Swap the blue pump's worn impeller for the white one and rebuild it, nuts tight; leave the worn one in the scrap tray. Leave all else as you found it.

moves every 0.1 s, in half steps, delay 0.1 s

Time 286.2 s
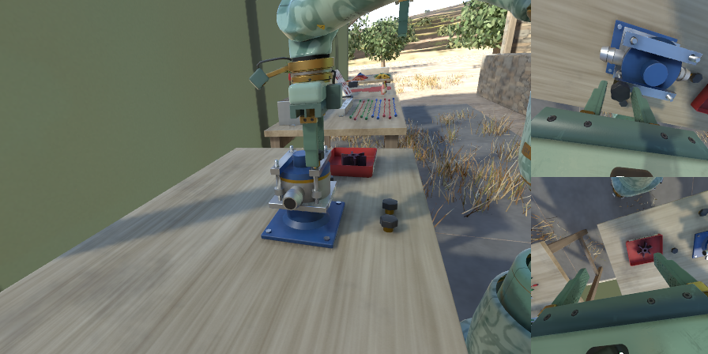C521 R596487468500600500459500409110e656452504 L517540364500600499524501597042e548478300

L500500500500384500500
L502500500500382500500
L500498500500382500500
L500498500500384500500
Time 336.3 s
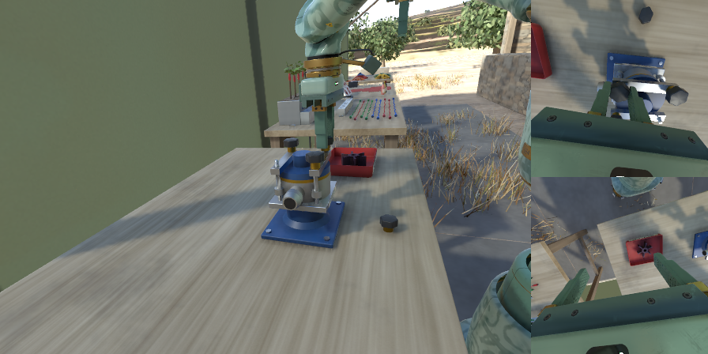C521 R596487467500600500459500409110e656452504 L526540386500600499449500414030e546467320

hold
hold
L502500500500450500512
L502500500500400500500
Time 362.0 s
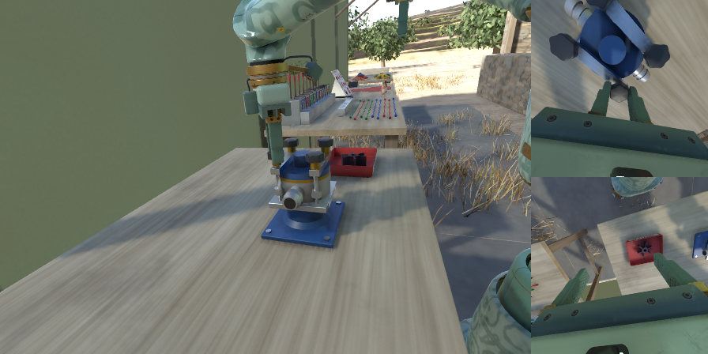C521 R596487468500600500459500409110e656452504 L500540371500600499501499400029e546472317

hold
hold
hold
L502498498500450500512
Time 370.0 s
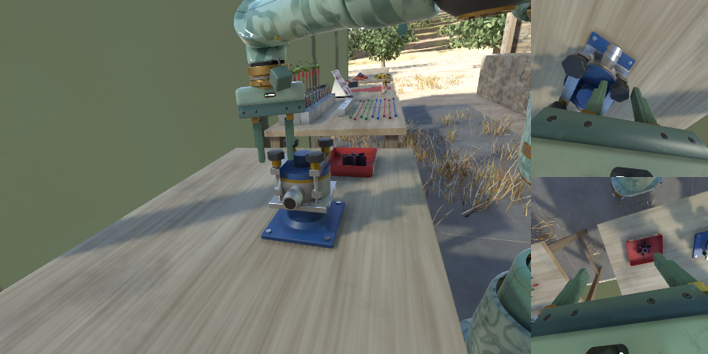C521 R596487468500600500459500409110e656452504 L500540371500600499400500492041e545484315

L502500500502392500500
L502500500502432500500
hold
L500498500
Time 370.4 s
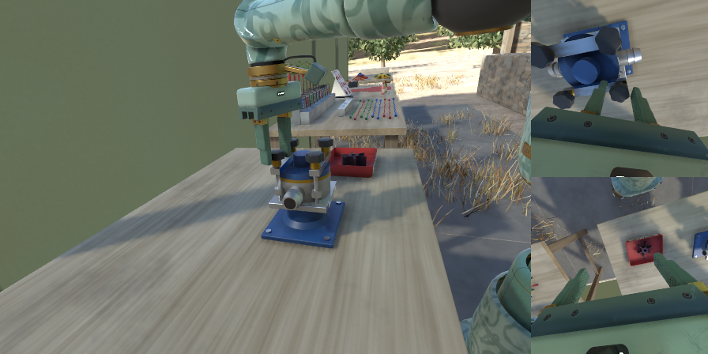C521 R596487468500600500459500409110e656452504 L500540371500600499431499427041e545487315

L500498500500500500500
L500498500500508500460
L502498500500550500500
L502498500500594500500
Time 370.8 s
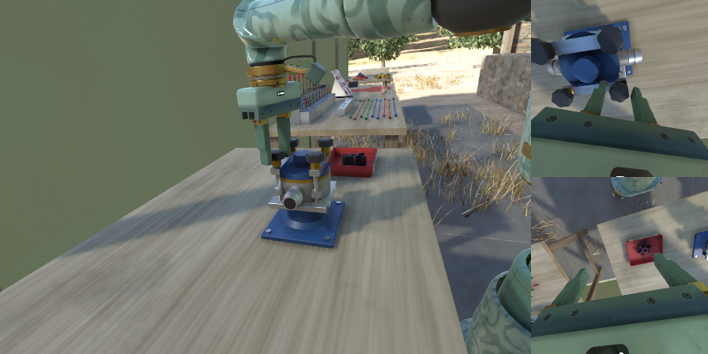C521 R596487468500600500459500409110e656452504 L500540371500600499431500428039e545487315

L500498500500614500500
L500498500500616500500
L500498500500618500500
L500498500500618502500
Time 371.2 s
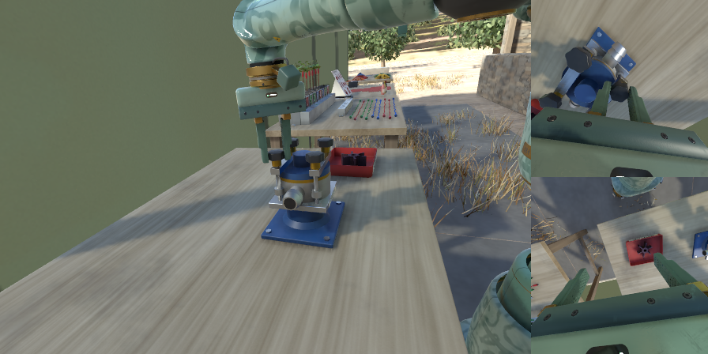C521 R597487468500600500459500409110e656452504 L500540371500600499400500499029e545484315

L500498500500616502500
L500498500500616500500
L500498500500618502500
L500498500500618502500
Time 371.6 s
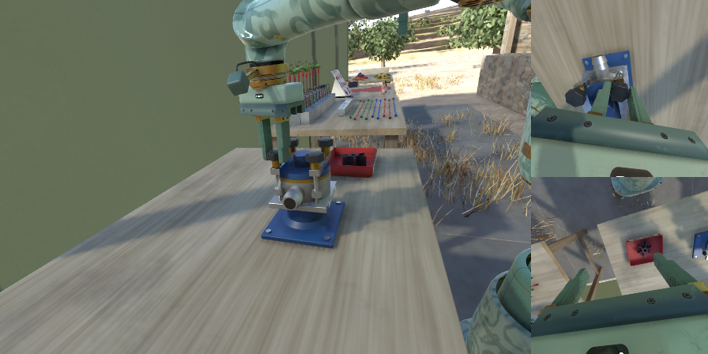C521 R596487468500600500459500409110e656452504 L500540371501600499437501577029e545481316

L500498500500618500500
L500498500500618500500
L500498500500616502500
L500498500500616500500
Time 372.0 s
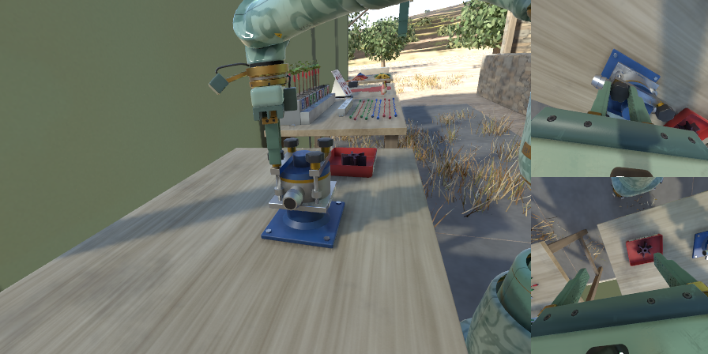C521 R597487468500600500459500409110e656452504 L500540371500600499522501598029e545478316

L500498500500618500500
L500498500500618500500
L500498500500616500500
L500498500500616500500
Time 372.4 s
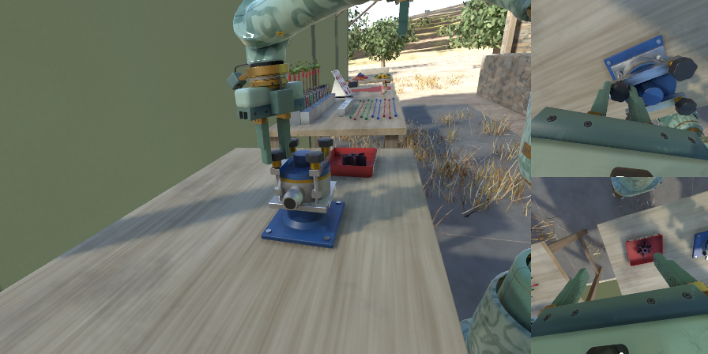C521 R597487468500600500459500409110e656452504 L500540371500600499590500544029e545476316

L500498500500618500500
L500498500500616500500
L500498500500616500500
L500498500500618500500
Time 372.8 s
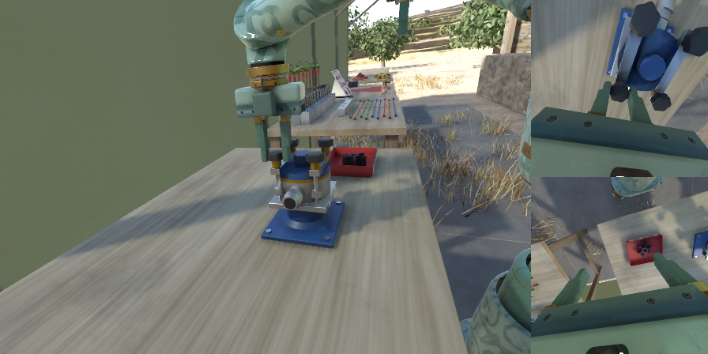C521 R596487468500600500459500409110e656452504 L500540371500600499591499458029e545474317

L500498500500618500500
L500498500500618500500
L500498500500616500500
L500498500500600500512
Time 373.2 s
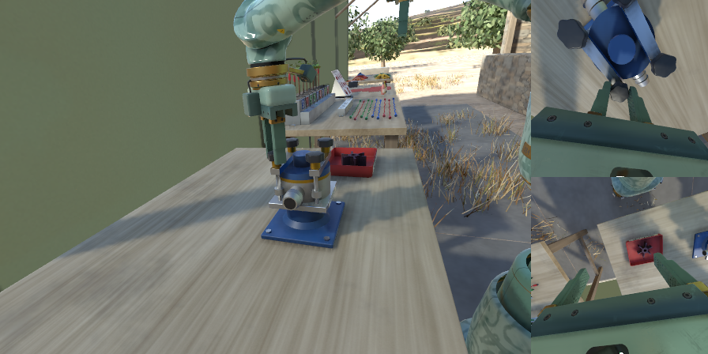C521 R597487468500600500459500409110e656452504 L500540371500600499523499403029e546473317

L500498500500518500500
L500498500500430500500
L502500500500390500500
L502500500500382500500
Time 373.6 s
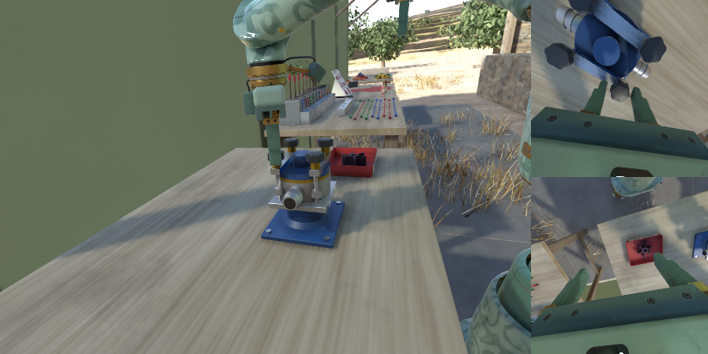C521 R596487468500600500459500409110e656452504 L500540371500600499508499400041e546472317

L502500500500384500500
L500498498500384500500
L500498498500382500500
L502500500500382500500
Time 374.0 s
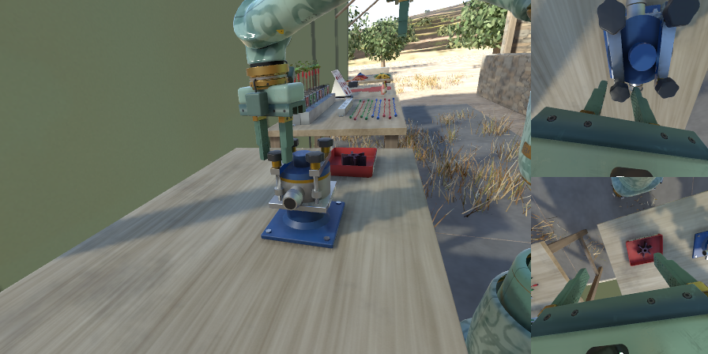C521 R596487468500600500459500409110e656452504 L500540371500600499583499444041e545474317

L502500500500384500500
L502500500500384500500
L500498500500384502500
L500498498500384502500
